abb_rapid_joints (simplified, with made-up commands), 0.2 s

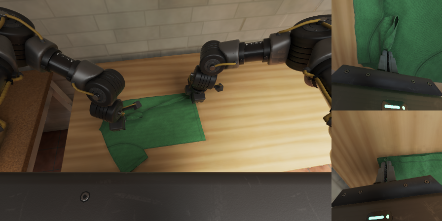R joints 84 18 -111 98 -62 -26 69, 544 -122 28, 30 5 -95, -94 -15 -30, 4. L joints 87 19 -122 127 -72 -37 -64, 416 185 35, 30 4 -95, -94 -14 -30, 3. Torso joints 758. Base. Head 0 60. Camera 117 0 637, 50 0 -87, 0 -100 0
T_ROB_R: MoveAbsJ [84.0,18.2,-111.1,98.3,-61.7,-25.5,68.8], v10, fine, tool0;
T_ROB_R: g_MoveTo 3.9;
T_ROB_L: MoveAbsJ [87.3,19.3,-121.9,127.2,-72.4,-37.3,-63.7], v10, fine, tool0;
T_ROB_L: g_MoveTo 3.0;
Set_torso [758.3];
Set_base [0.0,0.0,0.0];
Set_head [0.0,60.3];

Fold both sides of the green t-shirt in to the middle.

T_ROB_R: MoveAbsJ [83.8,18.1,-111.3,98.6,-61.6,-26.2,69.1], v10, fine, tool0;
T_ROB_R: g_MoveTo 3.8;
T_ROB_L: MoveAbsJ [86.5,19.1,-122.3,126.7,-72.3,-38.6,-63.8], v30, fine, tool0;
T_ROB_L: g_MoveTo 3.4;
Set_head [-0.2,60.2];
